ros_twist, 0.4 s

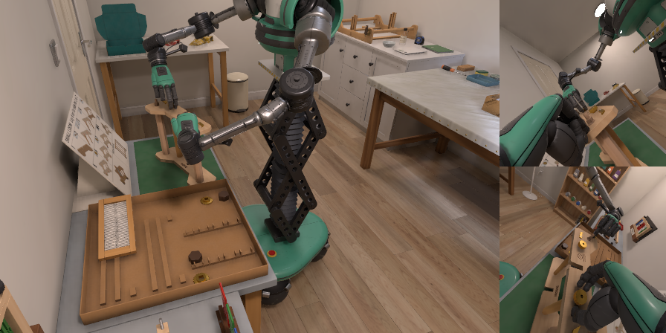R 455 10 249, -4 -1 -100, -4 100 -1, 34, tips 15 22 124, 24 71 125, 6 72 125, -10 40 66, -21 39 60. L 427 242 238, -7 -73 -68, 5 68 -73, 0, tips 21 -44 81, 17 -48 125, 6 -43 75, -10 -40 66, -23 -39 59. Base. Camera 565 1252 750, -27 -80 -54, -95 32 0

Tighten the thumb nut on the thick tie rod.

right_twist: {linear: {x: 0.008, y: 0.001, z: -0.001}, angular: {x: 0.00, y: -0.03, z: -0.02}}
right_gripper: {position: 0.019}
right_thumb: {thumb_x: 0.001, thumb_y: 0.023, thumb_z: 0.000}
right_index: {index_x: 0.000, index_y: -0.023, index_z: 0.000}
right_middle: {middle_x: 0.000, middle_y: -0.023, middle_z: 0.000}
right_ring: {ring_x: 0.000, ring_y: 0.000, ring_z: 0.000}
right_little: {little_x: 0.000, little_y: 0.000, little_z: 0.000}
left_twist: {linear: {x: 0.000, y: 0.000, z: 0.000}, angular: {x: 0.00, y: 0.00, z: 0.00}}
left_gripper: {position: 0.000}
left_thumb: {thumb_x: 0.000, thumb_y: 0.000, thumb_z: 0.000}
left_index: {index_x: 0.000, index_y: 0.000, index_z: 0.000}
left_middle: {middle_x: 0.000, middle_y: 0.000, middle_z: 0.000}
left_ring: {ring_x: 0.000, ring_y: 0.000, ring_z: 0.000}
left_little: {little_x: 0.000, little_y: 0.000, little_z: 0.000}
cmd_vel: {linear: {x: 0.000, y: 0.000}, angular: {z: 0.000}}
